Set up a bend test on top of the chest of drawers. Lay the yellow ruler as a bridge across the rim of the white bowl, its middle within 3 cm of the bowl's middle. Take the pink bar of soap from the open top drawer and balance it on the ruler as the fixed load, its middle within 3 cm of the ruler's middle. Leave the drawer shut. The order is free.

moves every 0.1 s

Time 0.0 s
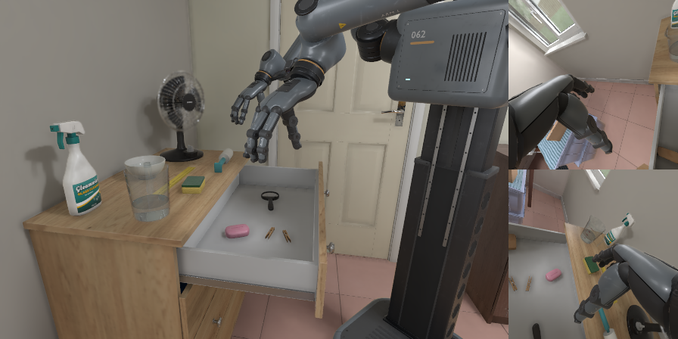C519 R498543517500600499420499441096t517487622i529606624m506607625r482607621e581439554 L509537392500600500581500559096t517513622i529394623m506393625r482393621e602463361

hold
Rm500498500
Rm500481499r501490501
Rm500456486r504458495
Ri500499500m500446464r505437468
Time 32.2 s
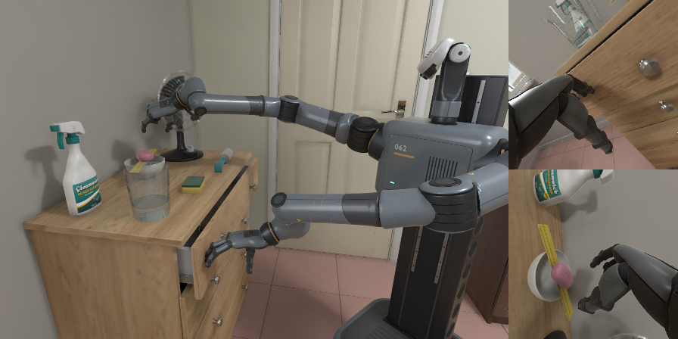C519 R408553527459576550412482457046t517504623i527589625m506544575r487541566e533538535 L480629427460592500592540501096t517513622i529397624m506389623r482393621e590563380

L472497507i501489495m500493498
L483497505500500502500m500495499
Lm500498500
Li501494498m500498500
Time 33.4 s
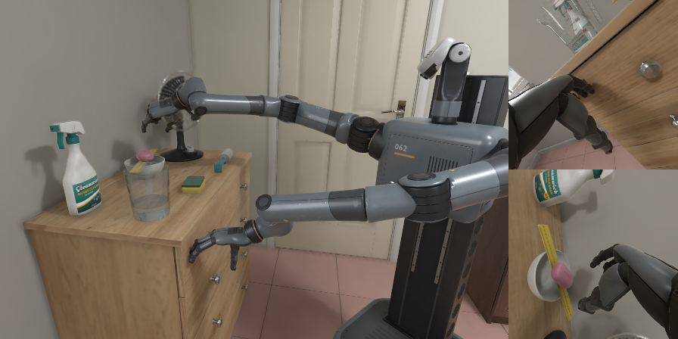C519 R408553527459576550412482457046t517504623i527589625m506544575r487541566e533538534 L470628430458591500591542501096t517513622i529398624m506393624r482393621e587565392

L493501502i501495499
L493502502i500495499m500499500
L500503500i501495499
R497503500 Li501494499m500494500
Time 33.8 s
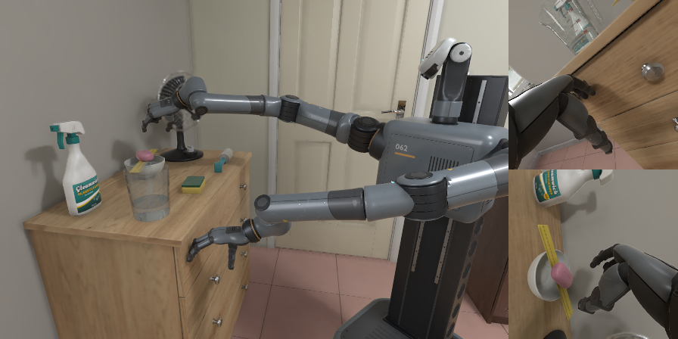C519 R408552527459576550412481457046t517504623i527589625m506544575r487541566e533538535 L469628430457590500590543501096t517513622i528401625m506395625r482393621e586565393

hold
L500501500500500499500i500497499m500495499
R499500500
Lm500494498
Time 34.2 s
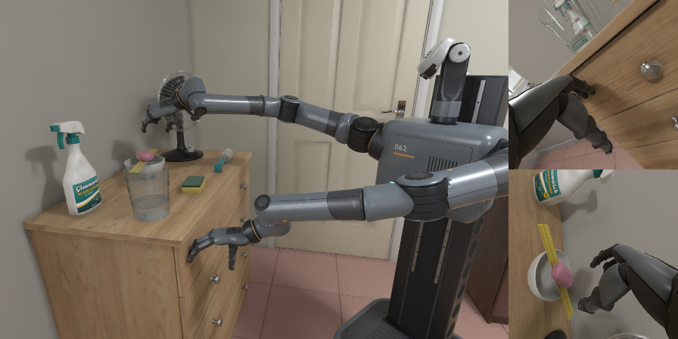C519 R408553528460576550412482457046t517504623i527589625m506544575r487541566e533538535 L469628430458591500591542501096t517513622i528401625m506395625r482393621e586565393

L502501500i500498500m500494499
R500501500 L505501500i500499500m500493499
L511501498i500502501
L519500495i500497500
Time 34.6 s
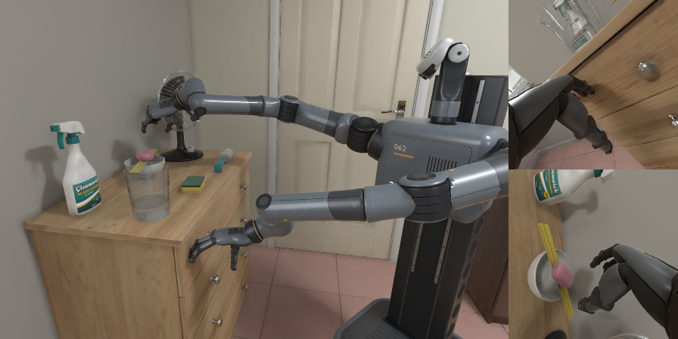C519 R407553528460576550412482457046t517504623i527589625m506544575r487541566e533538535 L472629430458591500591542501096t517513622i528400625m506389624r482393621e587564389

L525500494i501494499m500503500
L526500494
R500499499 L522500495m500504501
R500500500 L514500497
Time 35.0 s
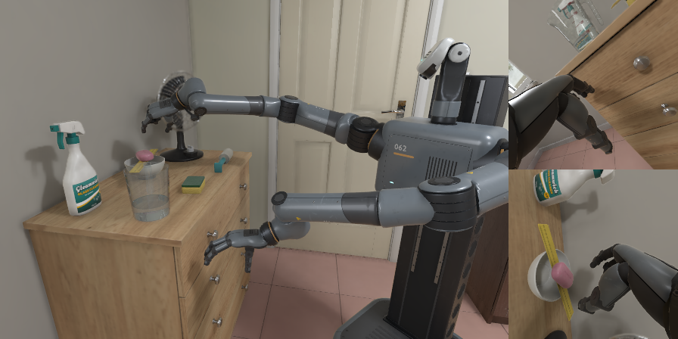C519 R407553527459576550412482457046t517504623i527589625m506544575r487541566e533538535 L482629427458591500591542501096t517513622i529395624m506392624r482393621e591562377

R500500501 L507501499
L503501499
L501500500
hold
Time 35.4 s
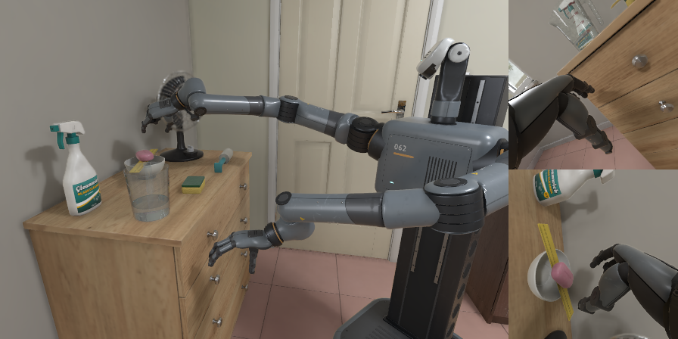C519 R407553528460576550412482457046t517504623i527589625m506544575r487541566e533538535 L484629427458591500591542501096t517513622i529395624m506393625r482393621e592562375

hold
hold
hold
hold
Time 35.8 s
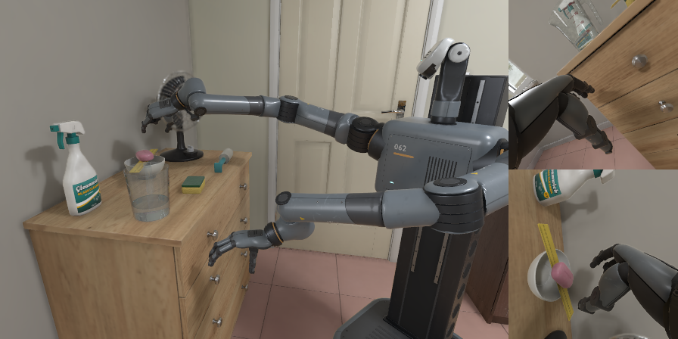C519 R407553528460576550412482457046t517504623i527589625m506544575r487541566e533538535 L484629427458591500591542501096t517513622i529395624m506393625r482393621e592562376

hold
hold
hold
hold
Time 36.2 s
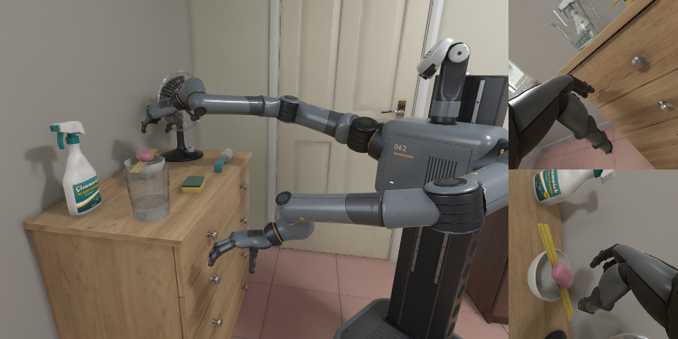C519 R407553528460576550412482457046t517504623i527589625m506544575r487541566e533538535 L484629427458591500591542501096t517513622i529395624m506393625r482393621e592562376

done
